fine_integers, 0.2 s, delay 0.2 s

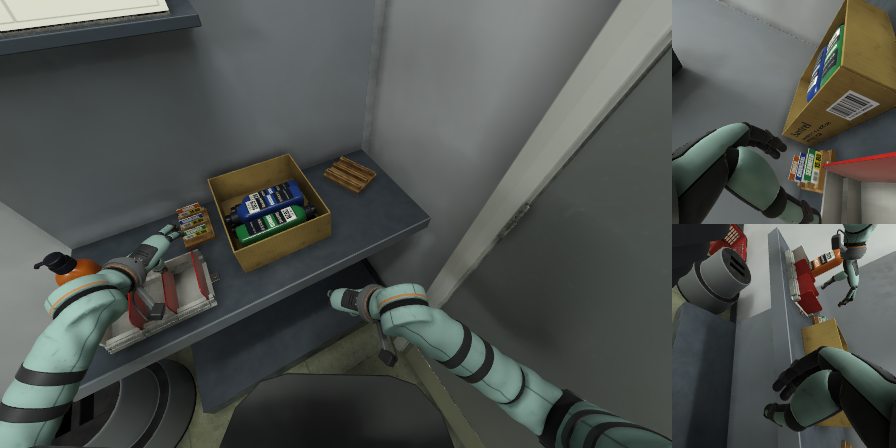R 322 -14 860, 32 -7 -94, 29 96 3, 15, tips 12 26 104, 18 53 105, 4 53 105. L 407 376 929, 47 23 -85, -87 26 -41, 71, tips 13 3 105, 18 -81 106, 4 -81 105. Base. Head 1 48. Camera 106 3 1420, 62 1 -79, 2 -100 0
32156,-1429,86020,4164,27724,-285,1467,1238,2576,10449,1797,5342,10517,371,5263,10549,40691,37561,92950,-16318,20207,-1595,7095,1300,269,10470,1760,-8096,10551,370,-8076,10544,0,0,0,195,8336

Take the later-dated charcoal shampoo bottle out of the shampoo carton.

32199,-1419,86003,4162,27731,-286,1481,1256,2584,10450,1800,5349,10515,374,5270,10547,46780,33081,94145,-21141,21112,-4910,7052,1334,217,10472,1754,-8096,10553,373,-8096,10544,-4,3,-5,195,8336
